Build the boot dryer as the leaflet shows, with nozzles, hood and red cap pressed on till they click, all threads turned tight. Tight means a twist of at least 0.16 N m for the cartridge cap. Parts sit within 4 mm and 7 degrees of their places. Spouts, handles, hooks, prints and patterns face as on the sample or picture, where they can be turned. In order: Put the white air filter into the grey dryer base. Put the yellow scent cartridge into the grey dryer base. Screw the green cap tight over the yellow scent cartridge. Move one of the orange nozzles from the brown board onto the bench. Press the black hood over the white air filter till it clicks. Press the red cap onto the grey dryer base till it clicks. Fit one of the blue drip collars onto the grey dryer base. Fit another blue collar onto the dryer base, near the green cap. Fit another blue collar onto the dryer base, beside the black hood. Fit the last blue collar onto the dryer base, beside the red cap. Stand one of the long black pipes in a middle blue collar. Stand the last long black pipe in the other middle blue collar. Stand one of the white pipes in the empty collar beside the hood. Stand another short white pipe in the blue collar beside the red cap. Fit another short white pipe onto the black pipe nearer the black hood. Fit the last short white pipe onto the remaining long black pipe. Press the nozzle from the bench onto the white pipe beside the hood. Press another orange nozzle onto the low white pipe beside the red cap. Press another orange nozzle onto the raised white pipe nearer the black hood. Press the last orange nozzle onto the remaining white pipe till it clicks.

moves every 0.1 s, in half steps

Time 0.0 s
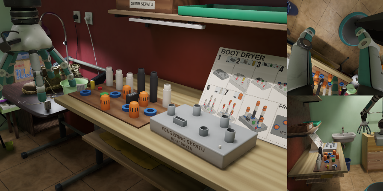C522 R432555409500600500451500587158t500410647i585472647m553573647r447573647l415472647e352434431

hold
B502498500
B508492500
B517483500
B525474501
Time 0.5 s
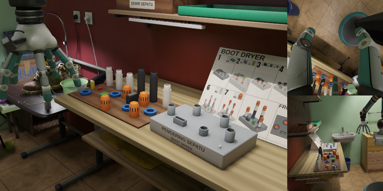C522 R438555407500600500450500587158t500410647i585472647m553573647r447573647l415472647e356434429

B532466501
B538461501
B543457500
B545454500
B546452501
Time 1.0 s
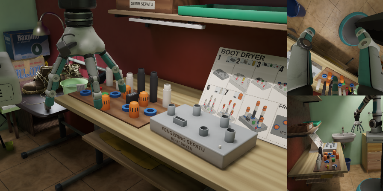C522 R469555399500600500450500587158t500410647i585472647m553573647r447573647l415472647e385434421

R501500498 B546453501
B545455501
B541458501
B536463501
B530470500
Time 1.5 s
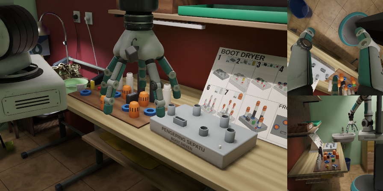C522 R500555390500600500450500587158t500410647i585472647m553573647r447573647l415472647e416434412

B523477500
B514485500
B506493500
hold
hold
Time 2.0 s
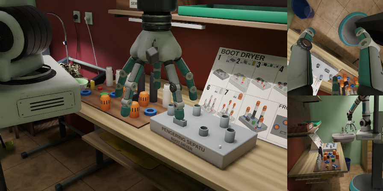C522 R506555388500600500450500587158t500410647i585472647m553573647r447573647l415472647e425434410

hold
hold
hold
hold
hold
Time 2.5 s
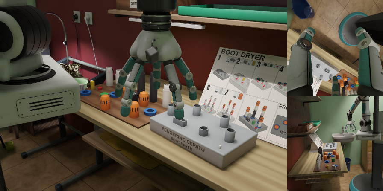C522 R506555388500600500450500587158t500410647i585472647m553573647r447573647l415472647e426434410

R494500518500502500500t500501500i499500500m499499500r501499500l501501500
R487502538499506502500t500505500i495502500m497496500r503496500l505502500
R479502562499510502500t500508500i492503500m495494500r505494500l507502500
R473504580499512502500t500510500i491503500m495492500r505492500l509503500
R470504590499512504500t500510500i491503500m494492500r506492500l509503500
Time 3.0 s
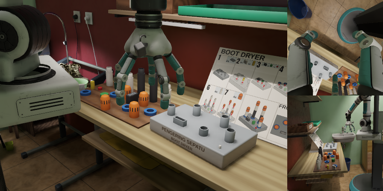C522 R501556403499600498457501590143t500421647i576475647m547564647r453564647l424475647e420435410

R471504593499514504500t500507500i491503500m494492500r506492500l510503500
R473504592499514504500t500506500i490503500m494492500r506492500l510503500
R471504593499514504500t500505500i490503500m494491500r506491500l510503500
R471502593500514503500t500506500i490503500m494491500r506491500l510503500
R469500592500514503500t500507500i490503500m494491500r506491500l510503500
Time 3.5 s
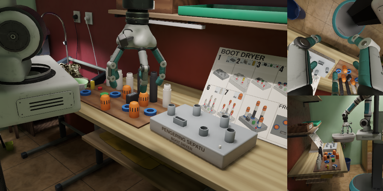C522 R493557428495600496469502595115t500431647i561480647m537551647r462551647l439480647e417435407

R465500591500514503500t500508500i490503500m494491500r506491500l510503500
R461500588502514501500t500508500i489504500m493491500r507491500l511504500
R457504588503514500500t500508500i489504500m493491500r507491500l511504500
R455508586503514500500t500508500i489504500m493491500r507491500l511504500
R455514584503514500500t500508500i489503500m493491500r507491500l511503500
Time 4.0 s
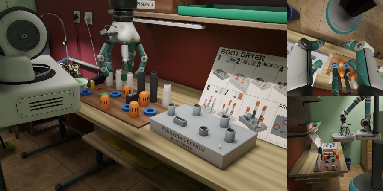C522 R482558452495600496481503598084t500444647i545486647m528538647r472538647l455486647e419435404

R452520581504514498500t500509500i489503500m493490500r507490500l511503500
R449526579504514498500t500510500i489504500m493490500r507490500l511504500
R448530576505514496500t500511500i494502500m497495500r504495500l506502500
R449534574505514496500t500511499i494502499m497496499r503496499l506502499
R449536574504514498500t500511499
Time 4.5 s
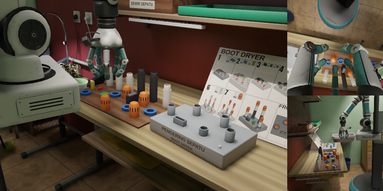C522 R468566472499600499494501600056t500460647i533489647m520528647r480528647l467489647e427434410

R453536577504512498500t500506500
R456536579504512498500t500505500i499500500m499499500r501499500l501500500
R457536578503514500500t500502499i496501499m497496499r503496499l504501499
R459534579503514500500t500509496i486505494m491487494r509487494l514505494
R460534580503512500500t500501500i499500500m499499500r501499500l501500500
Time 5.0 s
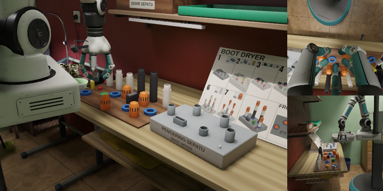C522 R457575491500600500505500600042t500468645i526491645m516522645r484522645l474491645e433437427

R461532583502512501500t500506499i494502498m496495498r504495498l506502498
R461532583502514501500t500497502i508497503m505507503r495507503l492497503
R461530583502514501500i506498502l494498502
R461528583502512501500
R462526584502512501500
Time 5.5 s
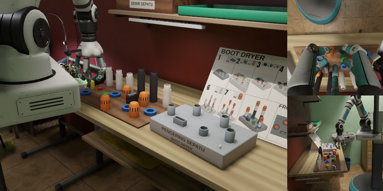C522 R445584516500600500518500598048t500468646i530490646m519526646r481526646l470490646e434444448

R462526584502512501500
R462526581502514501500
R461524583502514501500
R461522583503512500500
R459522582503512500500
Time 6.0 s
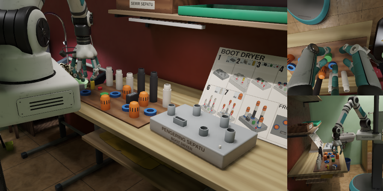C522 R436591537500600500528500596049t500468646i530490646m519526646r481526646l470490646e431455466

R459524582502514501500
R461526583502514501500
R462528581502512501500
R463532577502512501500
R465536571500512500500
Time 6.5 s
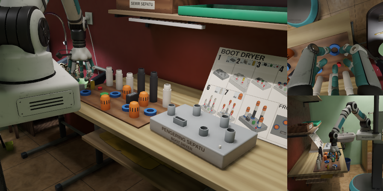C522 R424600561500600500541501591049t500468646i530490646m519526646r481526646l470490646e426470481

R474534555501510498500
R484528535503506500500
R492514514
hold
hold
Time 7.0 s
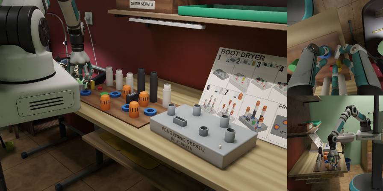C522 R421605568500600500544500590049t500468646i530490646m519526646r481526646l470490646e424480487

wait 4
R500496497
hold
hold
hold
R497510498500502500500
R494524501
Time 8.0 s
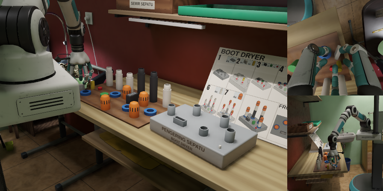C522 R421607568500600500545500589049t500468646i530490646m519526646r481526646l470490646e424480487

R495530504500502500500
R496526505
R499514502
hold
hold
hold
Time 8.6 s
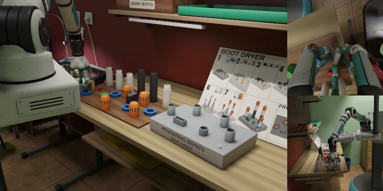C522 R420611569500600500546500589049t500468646i530490646m519526646r481526646l470490646e424484489

R500498497t500510500i495502500m495494501r503495500l508503501
Rt500511503
Rt500511502m495493501r503496500l508503501
Rt500513499m495493500l508502500
Ri496501500m495493500r503497500l508502500
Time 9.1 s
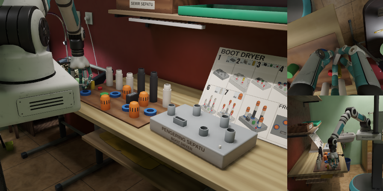C522 R420611569500600500546500589028t500484648i527491647m513518648r483523647l480493648e424484489

Ri495502500m495492499r504496500l508503500
Ri494502500r505495499l508503499
Ri493503498r506495497
Ri493504497m497497498r506495496l503501499
Ri493505495m496496497r506496496
hold
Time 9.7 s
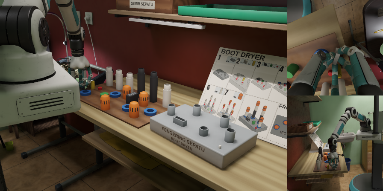C522 R420611569500600500546500589021t500488647i525491648m509513647r484522647l488496647e424484489

hold
R500490497i500502500m499499500r501500500l501500499
R500484497m499498500r502499500l502500499
Rt500501500i500504500m499497499r503499499l502501498
Ri499504499m498495497r505498498l501500499
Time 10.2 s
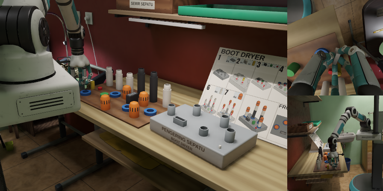C522 R420610569500600500546500589021t500488647i527491647m509513648r483522647l488496647e424483489

R498498499i497505498m497494496r506497498
Ri495504497m496493495r506497497
R501496498
R516486499503504500500
R532474497506510499500
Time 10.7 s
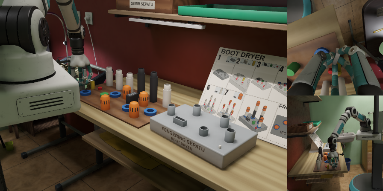C522 R421609569500600501547499589020t500488647i526492647m509512646r484521646l488496647e424483488

R554468478506516499500
R570468453507518498500
R578470433507520498500
R576476425507520498500
R575480419506520499500
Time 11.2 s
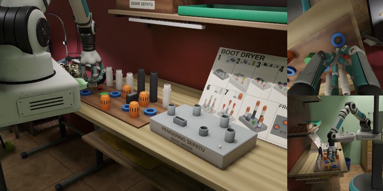C522 R439602557502600507560493579020t500488647i526492647m509512646r484521646l488496647e432468479

R574482418504520498500
R574484418504520498500
R572484417504520498500
R572484417506520499500
R572484417506518499500
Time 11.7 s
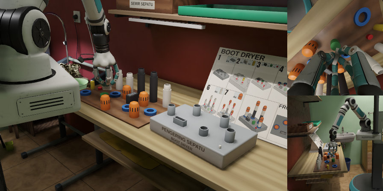C522 R460598536504599511574489566020t500488647i526492647m509512646r484521646l488496647e441456466

R572486417504518498500
R572486417504520498500
R572484417506520499500
R573484415506518499500
R573486415506518499500
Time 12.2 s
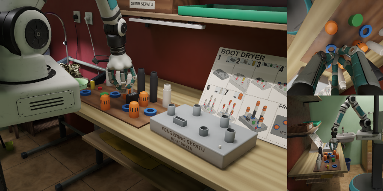C522 R479594514507599516584486552020t500488647i526492647m509512646r484521646l488496647e449449452

R572486417504520501500
R572486417504520501500
R572486417506518499500
R572488414506518499500
R572488414506520499500
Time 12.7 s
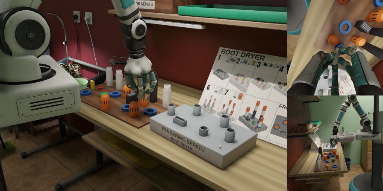C522 R499591492509598520592484536020t500488647i526492647m509512646r484521646l488496647e455445439

R573488415507520500500
R572490417506518502500
R572492417504518501500
R572494417504520501500
R569498417506520502500
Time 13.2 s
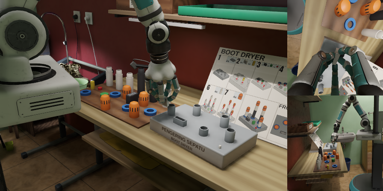C522 R517589473511597523597484520020t500488647i526492647m509512646r484521646l488496647e462444428

R566504422507516500500
R550514440504512501500
R530520463502508501500
R513514482
R502504494500502497500
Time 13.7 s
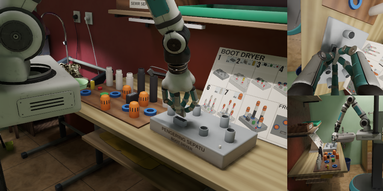C522 R531592458512596526599485508020t500488647i526492647m509512646r484521646l488496647e470447424

hold
hold
hold
R500498497
R498502499498500503500
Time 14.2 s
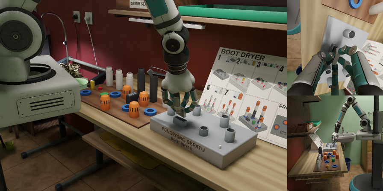C522 R531592458513596526599484507020t500488647i526492647m509512646r484521646l488496647e469447424

R496510499497498508500
R497512498496498509500
R503506492
R502502494494500498500
R496502499488500489500
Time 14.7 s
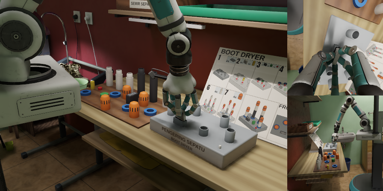C522 R531594457510597521599488508020t500488647i527492647m509512646r484521646l488496647e472448425

R492500504488500489500
R490500500i498501500m499500501r501500501l501501500
R494498501495500504500t500501499i496501500m498500501l502502500
R502498504486500515500t500501498i495501499m497499500r502500501l502501500
R510500507479500524500i494501499m496497499r504498500
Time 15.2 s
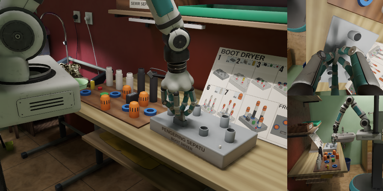C522 R530595458507599511599492510022t500488646i525491647m508514648r483523648l488497647e471448428

R513502510477500528500i494502498m497495497r506496498l502500499
R510502507482500521500i494502497m497493495r507495496l503500497
R505504504490500510500
hold
R498500499t500501501i500503499m500499499r501499499l500501500
